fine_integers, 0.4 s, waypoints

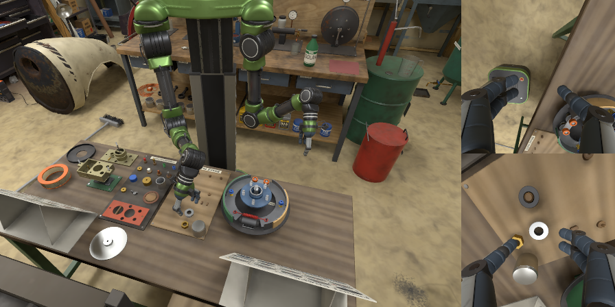R 581 -59 64, 0 0 -100, -83 56 0, 66, tips 0 -42 146, 12 41 147, -12 40 146. L 306 454 168, 1 -1 -100, 100 0 1, 61, tips 0 40 145, 12 -39 147, -12 -39 147. Base. Camera 1254 166 998, -73 -4 -68, -4 100 -1
58117,-5873,6422,-14726,27746,-20,6577,0,-4234,14558,1152,4080,14660,-1151,4025,14626,30628,45371,16816,22095,22200,-9,6137,0,3972,14547,1151,-3876,14661,-1152,-3875,14651,0,0,0

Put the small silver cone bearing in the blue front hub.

58044,-5999,3057,-14570,27744,-16,5086,0,-3401,14562,1152,3275,14663,-1151,3221,14630,30628,45374,16818,22090,22196,-25,6194,0,3966,14552,1151,-3893,14662,-1151,-3953,14653,-5,-16,-2
